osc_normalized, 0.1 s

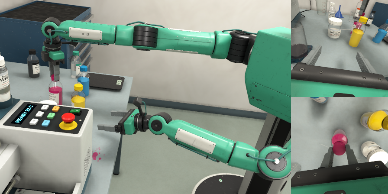R 663 -749 152, -1 0 -100, 3 100 0, 33. L 615 -414 93, 44 -86 -26, -89 -46 1, 96. Camera 1129 266 650, -64 -62 -46, -73 67 11

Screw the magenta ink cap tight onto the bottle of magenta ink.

[-0.001, -0.001, 0.000, 0.000, 0.000, 0.000, 1.00, -0.001, -0.001, 0.000, 0.000, 0.000, 0.000, -0.74]
